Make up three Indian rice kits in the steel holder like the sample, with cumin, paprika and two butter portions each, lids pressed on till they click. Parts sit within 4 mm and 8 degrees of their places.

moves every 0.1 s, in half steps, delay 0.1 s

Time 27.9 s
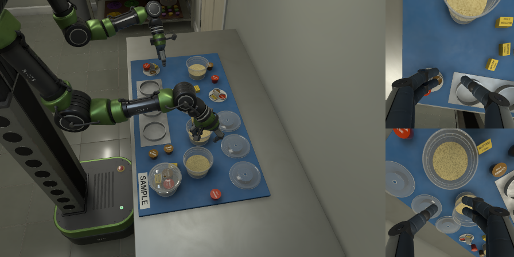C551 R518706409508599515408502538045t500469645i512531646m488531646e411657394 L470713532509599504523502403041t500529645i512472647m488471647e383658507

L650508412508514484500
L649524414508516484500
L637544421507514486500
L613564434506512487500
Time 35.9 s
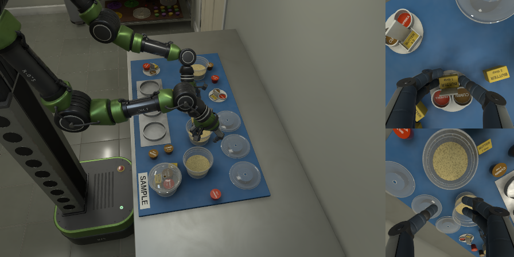C551 R518706409508598515408502538045t500469645i512531646m488531646e411657394 L507734478527596502473510404032t500526645i512479646m488473647e417646498

Lt500503500i500497500
Li500496501m500499500
R500500491 L497488501i500496501m500501500
R504500473497502501500 L497468501t500501500
R510504443494506504500 L497448501
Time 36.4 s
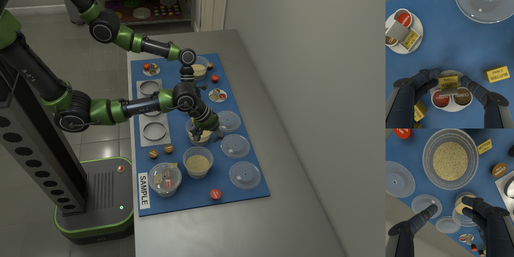C551 R518706408508598515408502538045t500469645i512531646m488531646e411657394 L507734478527596502473510404040t500529645i512474646m488470647e417646497

R516510406490508506500 L497432501502502501500
R520520374489512508500 L488434501504514500500i500499500
R524528356487512509500 L479442501509534500500
R526538353485514508500 L467456504513552500500
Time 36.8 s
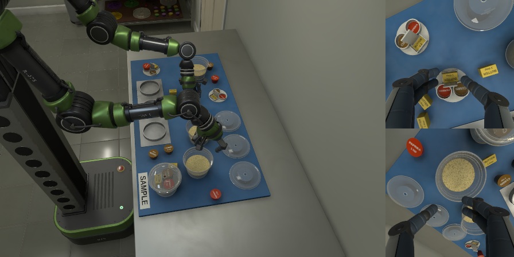C551 R520708396506599511409501541045t500469645i512531646m488531646e414656392 L507725478527596503471511405041t500530645i512472646m488471647e413648498

R525548355485512508500 L459466507519568498500
R521560373486512507500 L452472508520576494500
R517570399488508506500 L450478507522582491500
R509568434492506503500 L448482506524582487500
